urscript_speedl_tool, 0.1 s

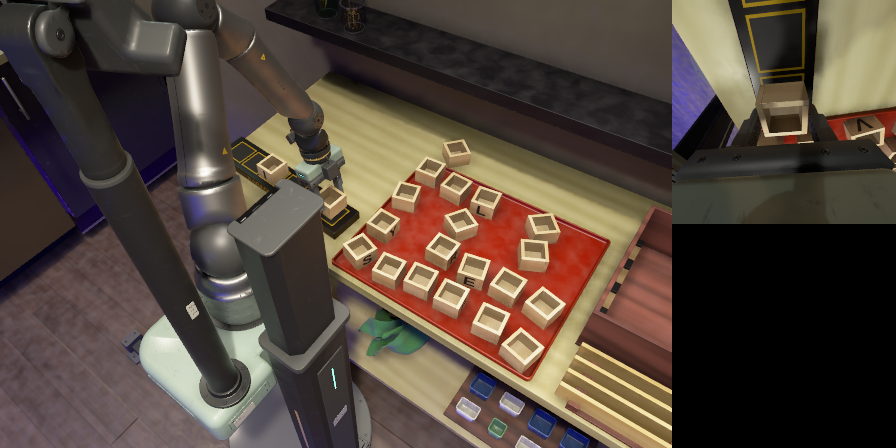R -82 936 873, 15 98 -14, 69 0 73, 56. Base. Camera 1795, -5 76 64, 100 7 0

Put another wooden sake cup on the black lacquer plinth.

speedl(in_tool([0.014, -0.006, 0.054, -0.01, 0.00, -0.04]), a=5)
rq_move(147)
set_base([0.000, 0.000, 0.00])
